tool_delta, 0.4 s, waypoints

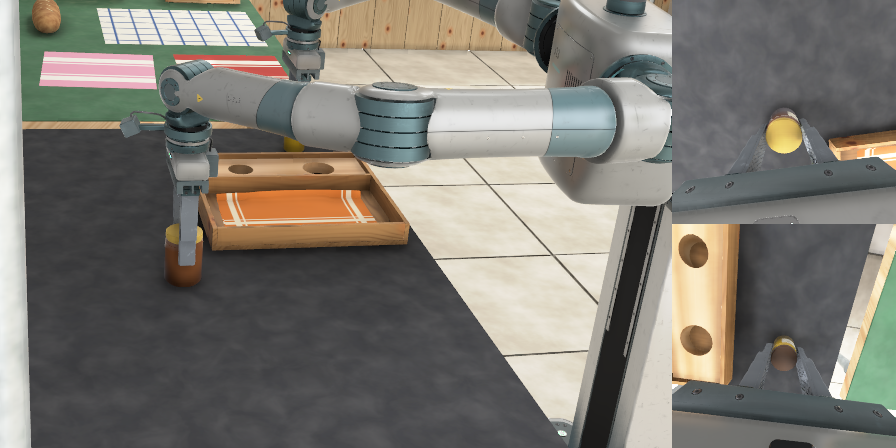R -10 781 2138, 0 100 0, -26 0 97, 43. L -163 778 1545, 0 100 0, -25 0 97, 57. Base. Camera 835, 4 42 91, 100 -9 0

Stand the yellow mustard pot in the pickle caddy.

R507491446500500500490 L493509446500500500490 B500500500
